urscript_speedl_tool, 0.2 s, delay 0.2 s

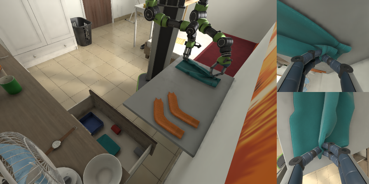R 434 601 963, -12 91 -39, -64 -37 -67, 0, tips 0 -10 144, 12 4 147, -12 3 146. L 589 601 764, -45 79 -41, 79 14 -60, 0, tips 0 4 144, 12 -10 146, -12 -9 148. Base. Camera 1487, 5 73 68, 100 -7 0

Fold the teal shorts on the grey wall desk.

speedl(in_tool([0.007, 0.000, -0.001, 0.00, 0.00, 0.00]), a=5) # right
rq_move(255) # right
set_thumb([0.000, 0.000, 0.000]) # right
set_index([0.000, 0.000, 0.000]) # right
set_middle([0.000, 0.000, 0.000]) # right
speedl(in_tool([0.002, -0.002, -0.001, 0.00, 0.00, 0.00]), a=5) # left
rq_move(255) # left
set_thumb([0.000, 0.000, 0.000]) # left
set_index([0.000, 0.000, 0.000]) # left
set_middle([0.000, 0.000, 0.000]) # left
set_base([0.000, 0.000, 0.00])
